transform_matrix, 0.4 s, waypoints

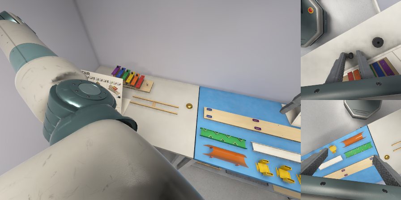R 511 -107 1268, 0 0 -100, 0 100 0, 128. L 100 575 797, 0 0 -100, -24 97 0, 32. Base. Head 51 52. Camera 101 60 1549, 38 47 -79, 78 -63 0
right matrix: -1.000 0.000 -0.002 0.511 0.000 1.000 -0.001 -0.107 0.002 -0.001 -1.000 1.268; gripper: 0.128
left matrix: -0.972 -0.236 0.003 0.100 -0.236 0.972 -0.002 0.575 -0.002 -0.002 -1.000 0.797; gripper: 0.032
base: 0.000 0.000 0.000
head: 0.889 0.916

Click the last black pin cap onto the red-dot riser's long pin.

right matrix: -1.000 0.000 -0.002 0.511 0.000 1.000 0.000 -0.107 0.002 0.000 -1.000 1.268
left matrix: -0.972 -0.236 0.007 0.100 -0.236 0.972 0.004 0.575 -0.008 0.002 -1.000 0.797; gripper: 0.000
